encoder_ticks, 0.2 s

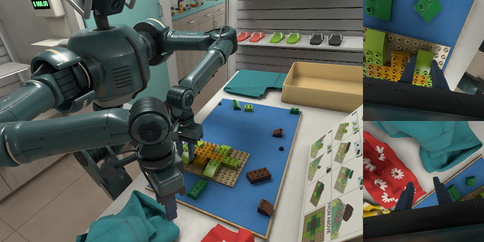R joints 100 63 -97 103 -85 91 -20, 449 -323 143, 0 0 -100, -86 51 0, 40. L joints 94 2 -106 100 -89 74 7, 344 -69 43, 0 0 -100, -100 1 0, 30. Torso joints 343. Base. Camera 668 -559 543, -47 70 -53, 86 51 -9
3188,2770,945,3220,1080,3084,1817,40,3117,2069,844,3184,1037,2889,2124,30,343,0,0,2048

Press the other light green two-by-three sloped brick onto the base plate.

3188,2770,945,3220,1080,3084,1817,40,3116,2069,842,3186,1034,2887,2126,0,343,0,0,2048
